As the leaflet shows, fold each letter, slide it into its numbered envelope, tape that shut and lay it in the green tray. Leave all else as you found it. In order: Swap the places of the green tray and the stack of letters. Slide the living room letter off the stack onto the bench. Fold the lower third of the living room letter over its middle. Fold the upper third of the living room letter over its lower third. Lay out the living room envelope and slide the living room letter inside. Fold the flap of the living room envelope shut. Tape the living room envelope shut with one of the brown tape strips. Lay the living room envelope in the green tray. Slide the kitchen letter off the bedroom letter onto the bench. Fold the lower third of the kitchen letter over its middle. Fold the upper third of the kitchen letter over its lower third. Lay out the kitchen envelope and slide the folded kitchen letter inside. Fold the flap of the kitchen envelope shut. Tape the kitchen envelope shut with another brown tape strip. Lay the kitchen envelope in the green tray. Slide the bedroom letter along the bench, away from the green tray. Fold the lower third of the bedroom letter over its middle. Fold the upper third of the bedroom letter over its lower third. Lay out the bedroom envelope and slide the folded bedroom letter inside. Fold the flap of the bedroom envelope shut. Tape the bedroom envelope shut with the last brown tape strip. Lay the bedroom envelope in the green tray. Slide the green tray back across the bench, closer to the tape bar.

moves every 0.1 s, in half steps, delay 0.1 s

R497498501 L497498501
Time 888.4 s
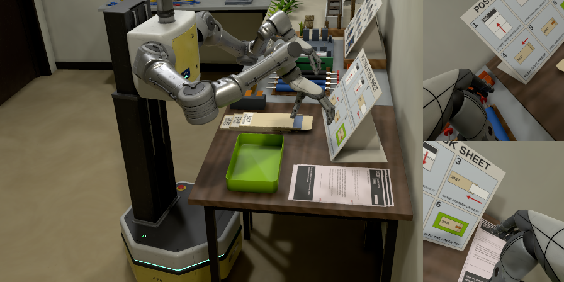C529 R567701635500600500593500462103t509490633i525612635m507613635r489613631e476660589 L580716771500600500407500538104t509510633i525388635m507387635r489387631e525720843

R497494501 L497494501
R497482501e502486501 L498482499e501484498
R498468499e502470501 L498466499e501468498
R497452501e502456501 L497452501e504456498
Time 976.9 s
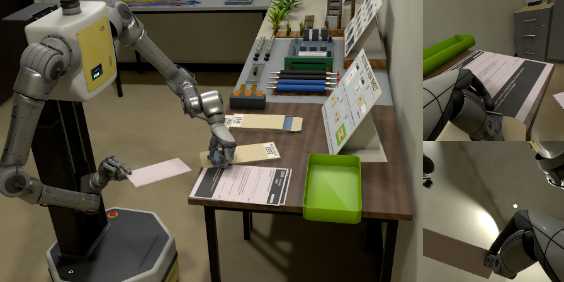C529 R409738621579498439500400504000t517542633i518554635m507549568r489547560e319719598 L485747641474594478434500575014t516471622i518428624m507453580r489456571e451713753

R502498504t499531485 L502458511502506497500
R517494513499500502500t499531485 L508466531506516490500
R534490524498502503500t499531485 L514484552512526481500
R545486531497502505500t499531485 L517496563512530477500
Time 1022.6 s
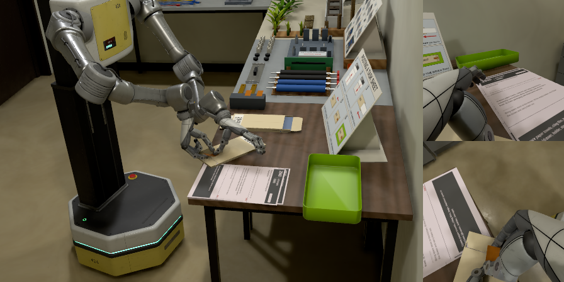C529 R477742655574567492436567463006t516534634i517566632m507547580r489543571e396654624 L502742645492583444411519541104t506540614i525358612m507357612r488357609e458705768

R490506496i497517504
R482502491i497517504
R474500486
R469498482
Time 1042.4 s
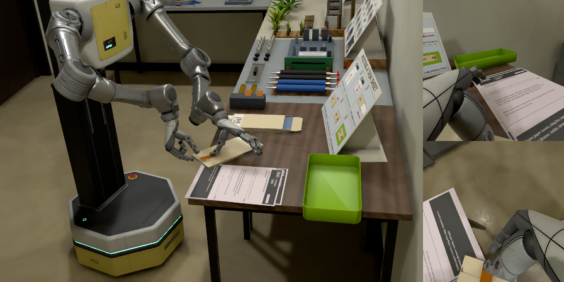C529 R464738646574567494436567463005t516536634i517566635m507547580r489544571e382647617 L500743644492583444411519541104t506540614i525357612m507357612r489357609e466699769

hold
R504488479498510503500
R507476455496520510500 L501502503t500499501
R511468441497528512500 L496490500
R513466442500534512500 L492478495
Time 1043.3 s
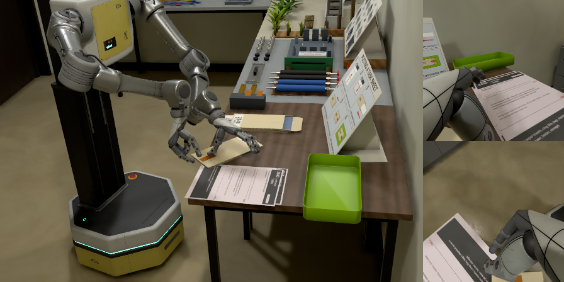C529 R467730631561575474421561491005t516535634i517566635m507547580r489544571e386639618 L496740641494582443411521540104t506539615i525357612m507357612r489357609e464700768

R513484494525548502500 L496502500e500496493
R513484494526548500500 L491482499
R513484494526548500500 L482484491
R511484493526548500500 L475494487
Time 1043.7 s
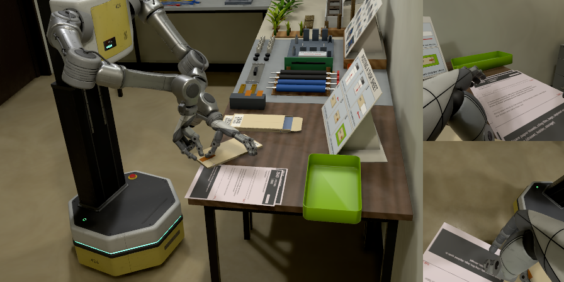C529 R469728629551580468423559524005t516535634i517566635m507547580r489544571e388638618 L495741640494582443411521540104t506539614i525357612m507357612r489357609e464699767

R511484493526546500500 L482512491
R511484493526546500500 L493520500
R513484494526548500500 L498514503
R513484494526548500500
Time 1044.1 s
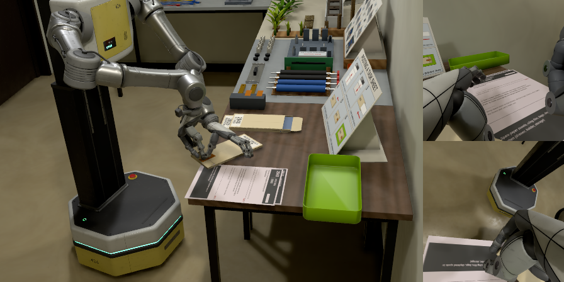C529 R471725627540586468438551559005t516535634i517566635m507547580r489544571e389639619 L491742638494582443411521540104t506539614i525357612m507357612r489357609e461700765

R513486491526546500500e508504503 L501506503
R511486490526546500500
R513484491526548500500
R513484491526548500500
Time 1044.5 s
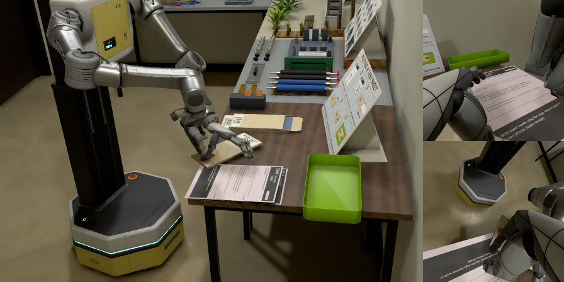C529 R473722625528592474467535588005t516535634i517566635m507547580r489544571e389639619 L491742638492582444411519541104t506540614i525357612m507357612r489357609e461700764

R511484490526548500500
R511484490526548500500
R511484490524546499500e497506498
R510486492524546499500
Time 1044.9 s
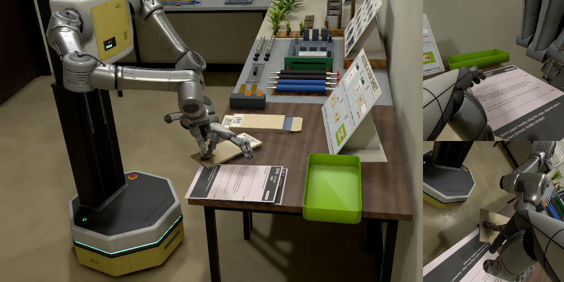C529 R476719623520597483500517599005t516535634i517566635m507547580r489544571e387641618 L491743638492583444411519541104t506539614i525357612m507357612r489357609e461700764

R510484492524548499500
R510486492526548500500
R509484489526548500500
R509488489526548500500e482506495
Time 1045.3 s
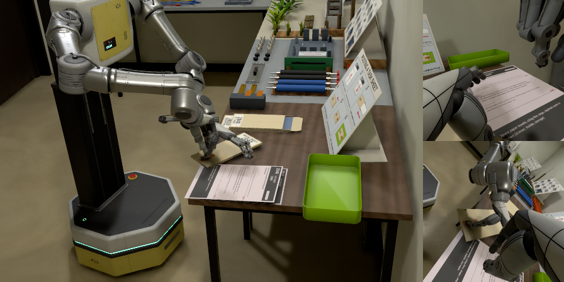C529 R478717621517598493530502595005t516535634i517566635m507547580r489544571e383642617 L491743638492583444411519541104t506540614i525357612m507357612r489357609e461700764

R511486490525548497500e480500494
R508486491525546497500
R507486493524544499500
R506488494522540500500
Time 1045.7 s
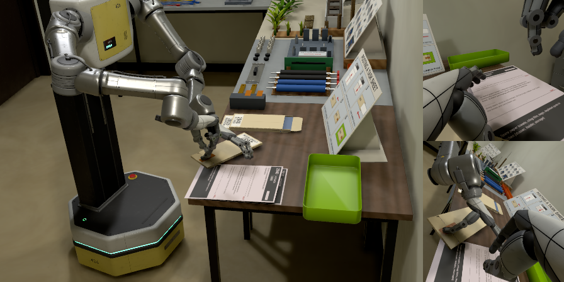C529 R480714619517598508564483575005t516535634i517566635m507547580r489544571e378642615 L491743638492583444411519541104t506540614i525357612m507357612r489357609e461700764

R505492496513526499500
hold
hold
hold
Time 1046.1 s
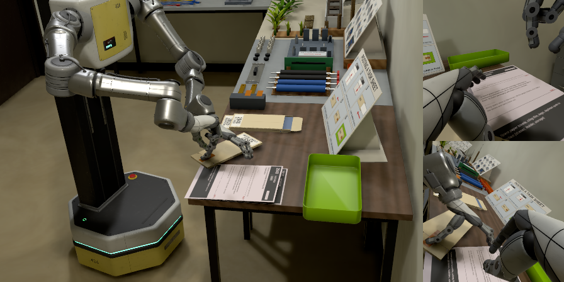C529 R481712618519597515577476559005t516535634i517566635m507547580r489544571e374642614 L491743638492583444411519541104t506540614i525357612m507357612r489357609e461700764

R498498503500500500500
L501500503t500499501i500503503m500502502r500502502
L501478503t500496503i500507506m500505505r500505505
L498454506497500493500t501492505i500510508m500508508r500508508
L486438515497500486500t501491508i500511509m500510509r500510509e521496516
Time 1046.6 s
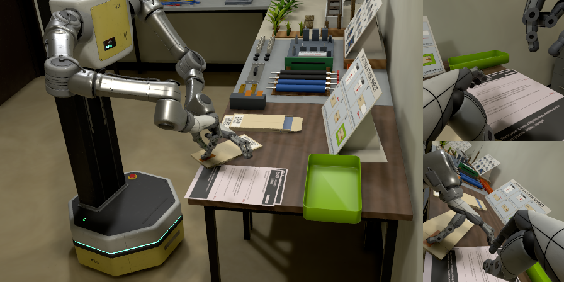C529 R481713618519597515577476559005t516535634i517566635m507547580r489544571e374642614 L491740638493582444411520540104t506537616i525362616m507361616r489360612e461700765

L472438525497502479500t501489509i500511509m500511509r500511509
L461456535498504470500t501488508i500511509m500511509r500511509
L451476540498504466500t501489505i500511508m500511508r500511508
L447488542498504463500i500511507m500511507r500511507e490526534
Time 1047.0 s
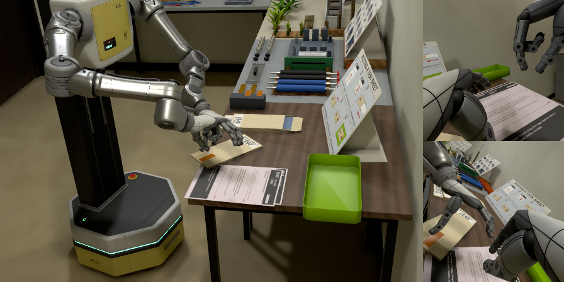C529 R481712618519597515577476559005t516535634i517566635m507547580r489544571e374642614 L486729643506582443416536541104t507524626i525376628m507374627r489374624e465701770

L447492542498504463500i500511506m500511506r500511506e493522533
L449494543500504462500t500498500i500511504m500511504r500511504e494520532
L449494543499504464500t500497501i500511502m500511502r500511502e493520529
L449492543498504463500t501493504i500510501m500511501r500510501e494518527
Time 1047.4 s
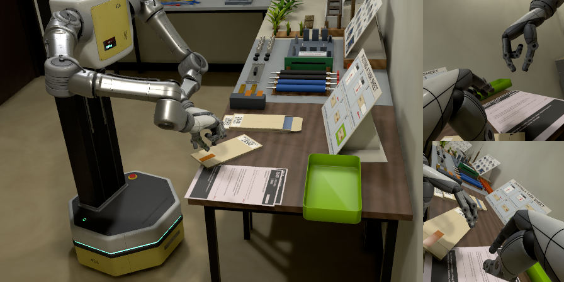C529 R481713618519597515577476559005t516535634i517566635m507547580r489544571e374642614 L477728651524577441428555542104t508518629i525388635m507386634r489386630e463707778

L449494543498504463500t501491505i500509500m500510501r500510500e496516526
L449496543499504461500t501489503i500510500m500510500r500510500e497512524
L452498543498504463500t502489502i500511500m500510500r500511500
L454508542494504465500t501491500i500511500m500510500r500511500
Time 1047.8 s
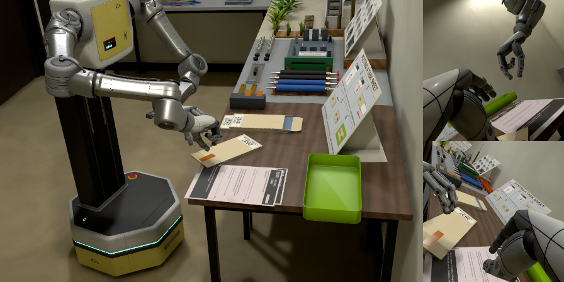C529 R481713618519597515577476559005t516535634i517566635m507547580r489544571e374642614 L466726661545565439449575543087t509506634i525403636m507401635r489401631e462710784

L458520540488502466500t501492500i500510500m500510500r500511500
L465534537483500468500t501492500i500510500m500511500r500511500
L470544533479500470500t502491500i500511500m500511500r500511500e483512501
L473552531474500474500t502490500i500511500m500511500r500511500e479510492
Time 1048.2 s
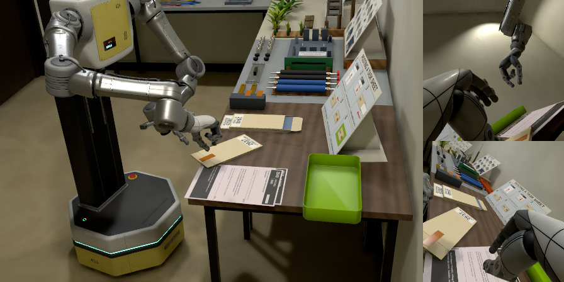C529 R481713618519597515577476559005t516535634i517566635m507547580r489544571e374642614 L459729668558547433469588535063t511495634i525417636m507415635r489416631e459713789

L477556525473500476500t502489500i500506500m500511500r500505500
L486558515473500476500t502489500i500505500m500505500r500505500
L499558502475500477500t502489500m500504500r500504500
L513554487477500481500t502489500r500503500
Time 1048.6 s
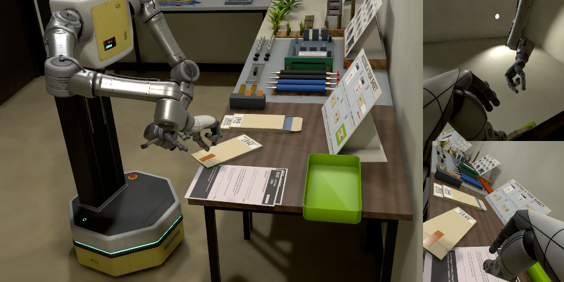C529 R481713618519597515577476559005t516535634i517566635m507547580r489544571e374642614 L456740672564521426486598516040t513482634i525426636m507426635r489424631e452716785

L518544479484500485500t500498500i500502500
L514524485491500492500t500495499i499504499m500502499
Lt500499500i500500499m500499500
Li500499500m500499500
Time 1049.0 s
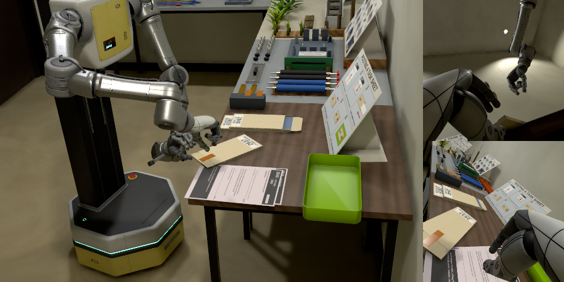C529 R481713618519597515577476559005t516535634i517566635m507547580r489544571e374642614 L458747668565506424495600505030t514475634i524430635m506428635r489427631e441716773

Lt500496500i500501500m500501500
Lt500499500i500499500m500500501
Lt500499500i500500501m500500501
Lt500499500i500498500m500499500
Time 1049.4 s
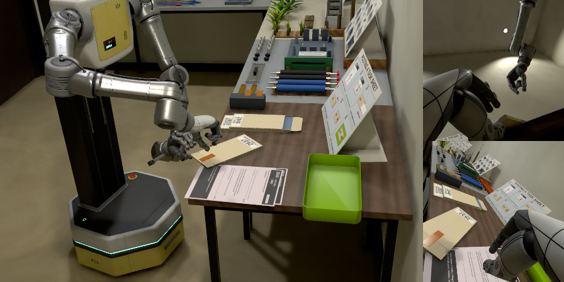C529 R481713618519597515577476559005t516535634i517566635m507547580r489544571e374642614 L459747668565507425495600505028t515472634i525429635m507428636r489427631e441716773

L500498504i500499500
hold
hold
hold
L509498494
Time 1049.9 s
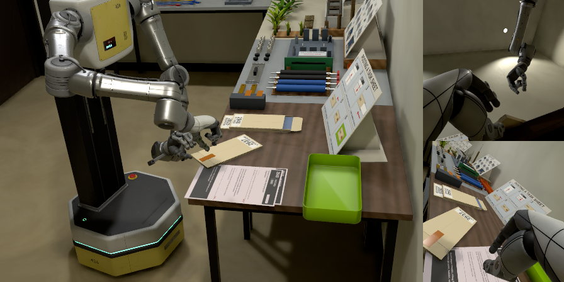C529 R481713618519597515577476559005t516535634i517566635m507547580r489544571e374642614 L459747668565508425495600505028t515471634i525427635m507427635r489427631e441716773

L518500483501498498500
L521500478
L519498477500498500500
L519498481
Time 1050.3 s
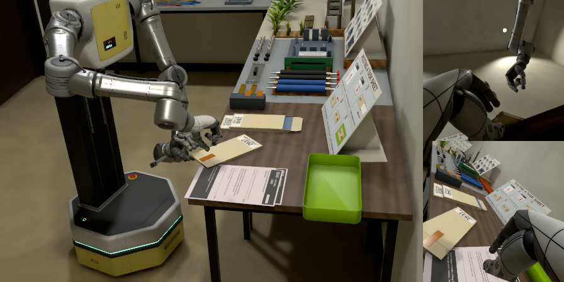C529 R481713618519597515577476559005t516535634i517566635m507547580r489544571e374642614 L462748665566507425496600506028t515471634i525427635m507427635r489427631e440715769

L513498487500498500500
hold
L500498500
hold
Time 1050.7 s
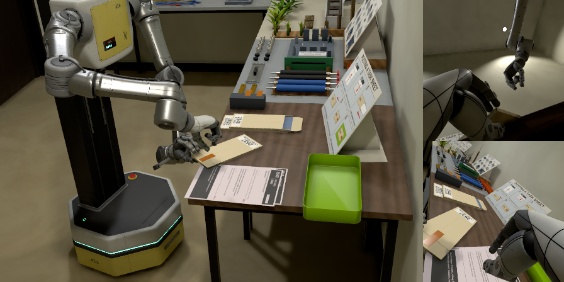C529 R481713618519597515577476559005t516535634i517566635m507547580r489544571e374642614 L465748662567507426496600506028t515471634i525427635m507427635r489427631e437714765

hold
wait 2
L500496504
hold
L500496504
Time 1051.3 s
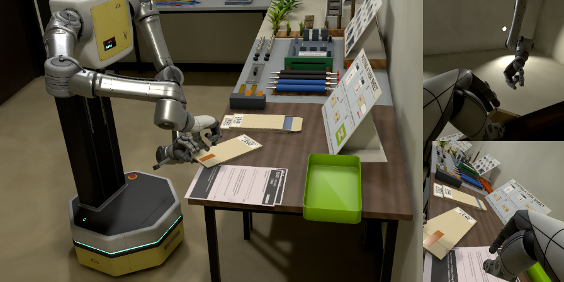C529 R481713618519597515577476559005t516535634i517566635m507547580r489544571e374642614 L465748662567507426495600506028t515471634i525427635m507427635r489427631e437714765

hold
hold
Lt500498500i500503500m500503500r500503500
Lt501496500i500504500m500505500r500505500
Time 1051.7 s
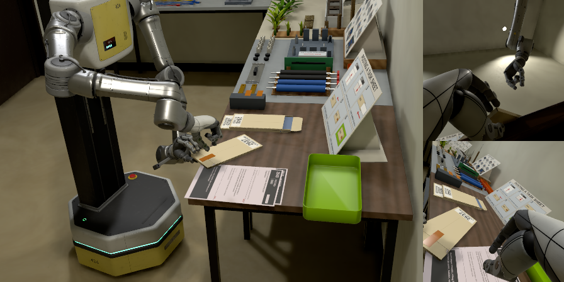C529 R481713618519597515577476559005t516535634i517566635m507547580r489544571e374642614 L465748662567507426495600506028t515471634i525427635m507427635r489427631e437714765

Li500504500m500505500
Lt500497500i500504500m500505500r500505500
Lt500497500i500504500m500505500r500505500
Li500505500m500505500r500505500
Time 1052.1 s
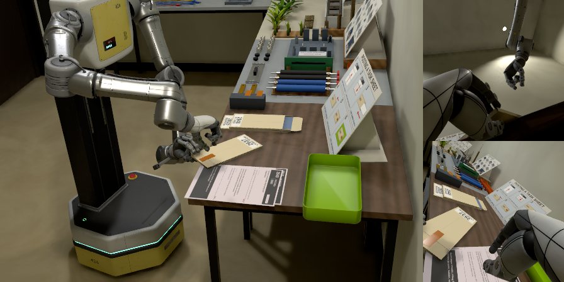C529 R481713618519597515577476559005t516535634i517566635m507547580r489544571e374642614 L465748662567507426495600506018t516467634i525432635m506433635r489433631e437714765

Lt500497500i500505500m500505500r500505500
Lt500497500i500505500m500505500r500505500
Lt500497500i500505500m500505500r500505500
Lt500497501i500505500m500501500r500505500
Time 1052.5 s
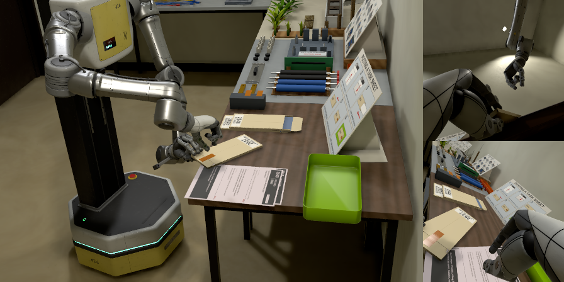C529 R481713618519597515577476559005t516535634i517566635m507547580r489544571e374642614 L465748662567507426495600506010t516464634i525438635m507439636r489438631e437714765

Lt501497501i500505500r500505500
Lt500498499i500501499m500502499r500501500
Lt501493497i499503498m500504499r500502499
Lt501488495i499505497m500505498r500503499
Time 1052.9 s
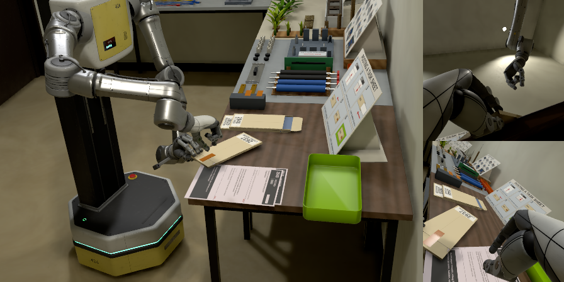C529 R481713618519597515577476559005t516535634i517566635m507547580r489544571e374642614 L465748662567507426496600506006t516463635i525441636m507441635r489442632e437714765

Lt501487496i499506498r500503499
Lt501488496i499506498
Lt501489497r500504498
Lt501489497
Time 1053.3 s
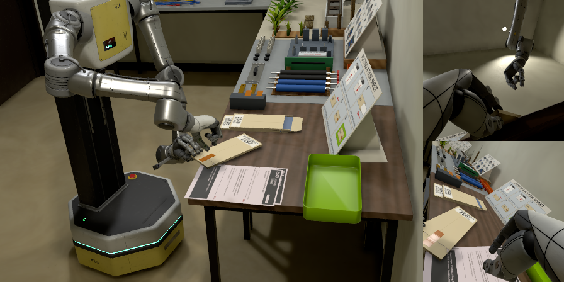C529 R481713618519597515577476559005t516535634i517566635m507547580r489544571e374642614 L465748662567507426496600506004t517462634i525442635m507441635r489442632e437714765

Lt501489497
Lt501488497r500503499
Lt501488496
Lt501488496
L498488503t501489496
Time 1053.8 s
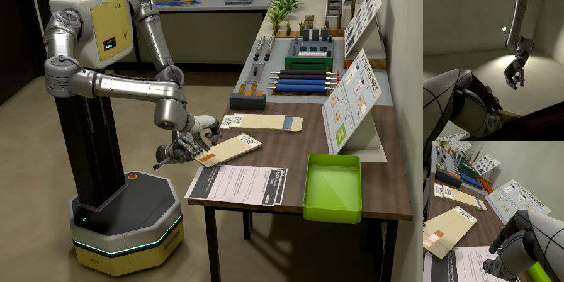C529 R481713618519597515577476559005t516535634i517566635m507547580r489544571e374642614 L465748662567507426496600506004t517461634i525442635m507441635r489442632e437714765

L499468502t501489496
L502446501501500503500t501489497
L503432499504500505500t500489497
L507420497510500511500t500489497r500503499
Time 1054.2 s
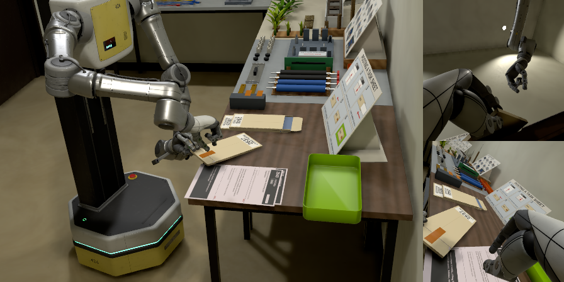C529 R481713618519597515577476559005t516535634i517566635m507547580r489544571e374642614 L465741662567509426494600507003t517461634i525441635m507442635r489443631e444713769

L510408492519500519500t500489496i499507497
L513398487525500523500t500489496e565478539
L514394485527500524500t500489496e552476526
L514396485526500526500t500489497e539480513
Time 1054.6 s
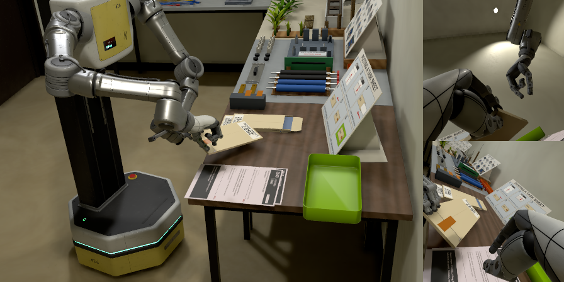C529 R481713618519597515577476559005t516535634i517566635m507547580r489544571e374642614 L467723659565530430479595523003t517461634i525441635m507442635r489443631e458710779

L514398485524500525500t500489497e526480500
L513408487524500522500t500489497e519480488
L511422490520500517500t500489497e515480481
L506448494514500511500t500489497
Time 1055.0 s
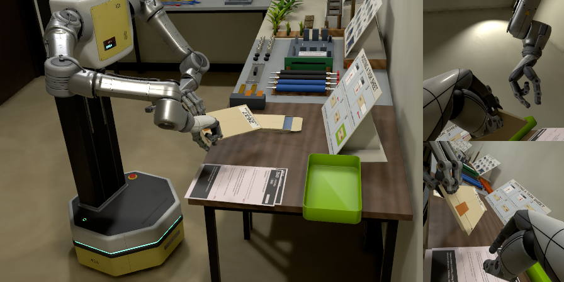C529 R481713618519597515577476559005t516535634i517566635m507547580r489544571e374642614 L470706657558552437465585538003t517461634i525441635m507442635r489443632e464706780

L501474498t500489497
Lt500489496
Lt500489496
Lt500489496
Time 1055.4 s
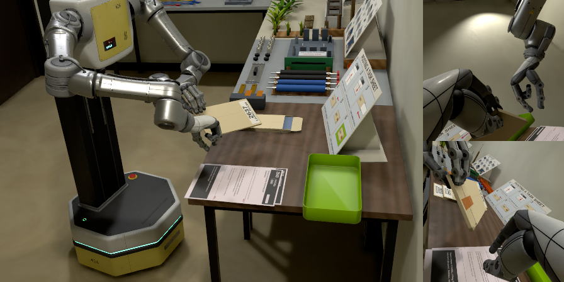C529 R481713618519597515577476559005t516535634i517566635m507547580r489544571e374642614 L471700656555559441460581544003t517461634i525441635m507442635r489443632e465704777

Lt500489497 B501498499
Lt500489497 B505494498
Lt500489497 B512487496
Lt500489496 B518479495
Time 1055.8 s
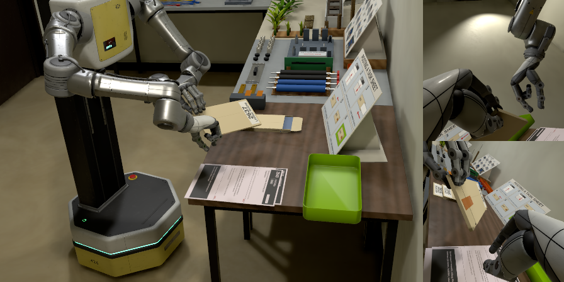C529 R481712616520597514577476559005t516535634i517566635m507547580r489544571e374642613 L470699654555558440461581543003t517461634i525441635m507442635r489443632e465704776

Lt500489496r500503499 B524472493
L499500497500500500500t500489496 B529466491
L499498502t500489497 B533460489
Lt500489497 B537455488
